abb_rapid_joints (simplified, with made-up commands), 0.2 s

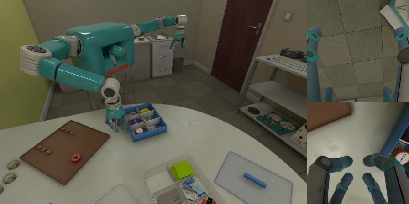R joints 80 72 -93 95 96 -67 3, 478 -376 115, 0 0 -100, 82 57 0, 27, tips 0 -20 123, 20 0 123, 0 20 123, -20 0 123. L joints 36 94 -20 113 101 -99 123, 364 455 275, 0 0 -100, 0 -100 0, 126, tips 0 73 123, 73 0 123, 0 -73 123, -73 0 123. Torso joints 426. Base. Camera 937 -741 645, -47 68 -56, 82 57 0
T_ROB_R: MoveAbsJ [80.2,72.0,-93.3,95.0,96.2,-66.9,2.7], v10, fine, tool0;
T_ROB_R: g_MoveTo 26.8;
T_ROB_R: Set_thumb [0.0,-20.0,123.1];
T_ROB_R: Set_index [20.1,0.0,123.4];
T_ROB_R: Set_middle [0.0,20.1,123.2];
T_ROB_R: Set_ring [-20.4,0.0,123.4];
T_ROB_L: MoveAbsJ [35.9,94.1,-19.7,113.3,100.9,-99.2,122.8], v10, fine, tool0;
T_ROB_L: g_MoveTo 126.1;
T_ROB_L: Set_thumb [0.0,72.7,123.1];
T_ROB_L: Set_index [72.8,0.0,123.1];
T_ROB_L: Set_middle [0.0,-72.8,123.1];
T_ROB_L: Set_ring [-72.8,0.0,123.1];
Set_torso [426.2];
Set_base [0.0,0.0,0.0];

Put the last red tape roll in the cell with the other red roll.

T_ROB_R: MoveAbsJ [77.0,80.6,-92.7,97.5,96.6,-66.0,-9.4], v400, fine, tool0;
T_ROB_R: Set_index [20.2,0.0,123.3];
T_ROB_R: Set_middle [0.0,19.9,123.2];
T_ROB_R: Set_ring [-20.5,0.0,123.6];
T_ROB_L: MoveAbsJ [35.8,94.2,-19.7,113.3,100.9,-99.2,122.8], v10, fine, tool0;
